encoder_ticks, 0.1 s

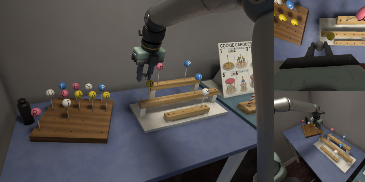R joints 4 22 3 90 2 60 -6, 598 -6 230, 15 4 -99, 7 -100 -3, 32. Torso joints 531. Base. Camera 45 266 543, 78 -35 -52, -37 -93 6
2091,2298,2079,3071,2070,2728,1978,32,531,0,0,2048

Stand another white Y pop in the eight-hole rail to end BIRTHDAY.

2146,2279,2066,3080,2081,2741,1915,30,531,0,0,2048
